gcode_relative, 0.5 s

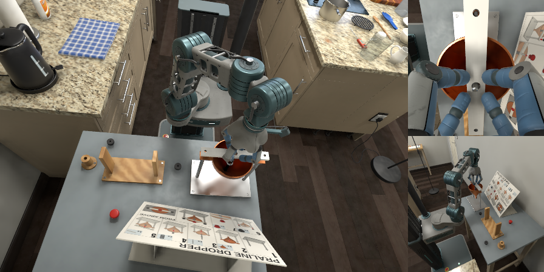R 473 119 258, 0 0 -100, 70 -71 0, 31, tips 0 -25 154, 25 0 155, 0 25 155, -25 0 155. Base. Camera 778 -68 846, -51 12 -85, 0 99 14

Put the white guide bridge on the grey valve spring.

G91 G1 X-0.5 Y-0.3 Z-6.1 A0.0 B0.0 C0.0 S15.4
